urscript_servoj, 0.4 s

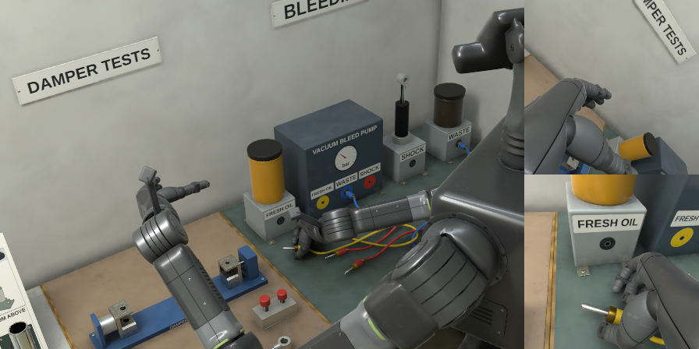R joints 32 24 -56 76 -8 -61 119, 576 -183 0, 42 27 -87, 61 -79 5, 11, tips 17 28 108, 18 65 108, 6 43 74, -10 40 66, -22 39 59. L joints 38 25 -9 94 68 -61 66, 589 142 386, 14 -97 -17, -96 -18 21, 96, tips 15 12 123, 21 -106 124, 4 -106 125, -13 -107 122, -28 -104 102. Torso joints 396. Base. Camera -274 889 1124, 55 -63 -54, -79 -61 -8
servoj([0.5666, 0.4159, -0.9739, 1.3200, -0.1385, -1.0723, 2.0790]) # right
rq_move(226) # right
set_thumb([0.017, 0.028, 0.108]) # right
set_index([0.018, 0.065, 0.108]) # right
set_middle([0.006, 0.043, 0.074]) # right
set_ring([-0.010, 0.040, 0.066]) # right
set_little([-0.022, 0.039, 0.059]) # right
servoj([0.6712, 0.4351, -0.1539, 1.6486, 1.1813, -1.0656, 1.1445]) # left
rq_move(0) # left
set_thumb([0.015, 0.012, 0.123]) # left
set_index([0.021, -0.106, 0.124]) # left
set_middle([0.004, -0.106, 0.125]) # left
set_ring([-0.013, -0.107, 0.122]) # left
set_little([-0.028, -0.104, 0.102]) # left
set_torso([0.396])
set_base([0.000, 0.000, 0.0000])

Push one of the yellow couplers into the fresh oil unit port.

servoj([0.5715, 0.4719, -0.9757, 1.4306, -0.1000, -1.1375, 2.0635]) # right
rq_move(227) # right
set_thumb([0.017, 0.028, 0.107]) # right
set_index([0.017, 0.065, 0.108]) # right
set_middle([0.006, 0.044, 0.074]) # right
set_little([-0.021, 0.039, 0.059]) # right
servoj([0.6706, 0.4356, -0.1535, 1.6507, 1.1811, -1.0661, 1.1457]) # left
set_base([0.000, 0.000, 0.0001])
